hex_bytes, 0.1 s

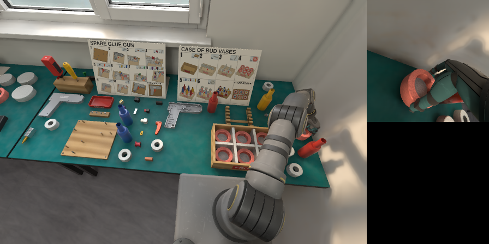R 599 714 411, 0 100 0, 82 0 -58, 51, tips 12 -4 105, 13 82 105, 5 37 55. Base. Head 4 57. Camera 770, 0 84 54, 100 0 0

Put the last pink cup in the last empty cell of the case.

7FE8026E280180281B8CB800800800800800800800800800800800800800800
